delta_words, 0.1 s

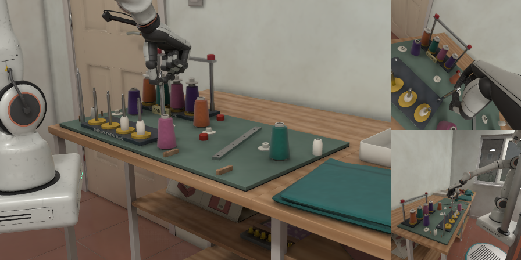R -101 298 1494, -1 100 0, 57 0 82, 0, tips 23 52 154, 26 80 156, 9 64 89, -15 61 79, -31 60 72. Base. Camera 466, -1 28 96, 100 3 0

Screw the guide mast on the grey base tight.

R left 1 near 1 tipnear 1 cw 9 tipright 1t504505498i500496498m500500500r500500500l501499500 B500500500
